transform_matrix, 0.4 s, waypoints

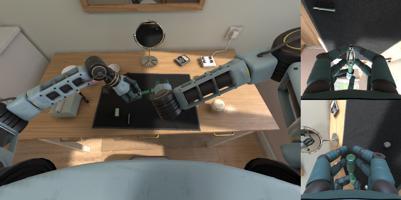R 436 -54 155, 71 -4 -70, -70 -15 -70, 10, tips 19 -14 130, 19 12 129, -19 18 131, -19 -18 131. L 431 68 122, 5 -52 -85, 99 11 -1, 14, tips 19 15 130, 19 -14 130, -19 -17 130, -19 16 130. Base. Head 0 60. Camera 120 1 618, 49 0 -87, 0 -100 0
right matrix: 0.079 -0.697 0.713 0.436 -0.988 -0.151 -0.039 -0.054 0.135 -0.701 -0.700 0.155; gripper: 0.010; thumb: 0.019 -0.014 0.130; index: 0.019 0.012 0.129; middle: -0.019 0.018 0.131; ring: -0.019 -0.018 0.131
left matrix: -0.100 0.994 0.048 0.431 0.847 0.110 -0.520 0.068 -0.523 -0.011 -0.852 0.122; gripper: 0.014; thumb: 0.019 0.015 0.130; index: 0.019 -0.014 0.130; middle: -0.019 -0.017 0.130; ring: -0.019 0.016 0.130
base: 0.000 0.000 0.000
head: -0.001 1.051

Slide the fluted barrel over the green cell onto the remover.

right matrix: 0.078 -0.707 0.702 0.436 -0.988 -0.150 -0.040 -0.054 0.134 -0.691 -0.711 0.156; gripper: 0.000; thumb: 0.019 -0.009 0.127; index: 0.019 0.004 0.126; middle: -0.019 0.003 0.125; ring: -0.019 -0.003 0.125
left matrix: -0.100 0.994 0.048 0.431 0.847 0.110 -0.520 0.068 -0.523 -0.011 -0.853 0.122; gripper: 0.000; thumb: 0.019 0.000 0.124; index: 0.019 0.014 0.113; middle: -0.019 0.012 0.115; ring: -0.019 -0.015 0.113
head: -0.002 1.051
